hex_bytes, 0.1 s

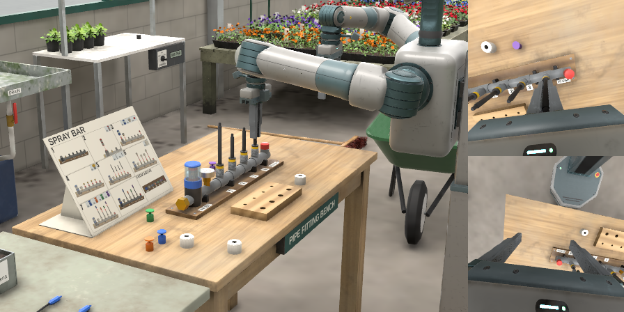R 329 573 2499, 0 100 0, -44 0 -90, 128. L 75 705 2422, 0 100 0, 55 0 83, 11. Base. Camera 842, 0 31 95, 100 0 0

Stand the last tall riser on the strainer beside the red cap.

800800800800800800000804803809800800800CF6800800800
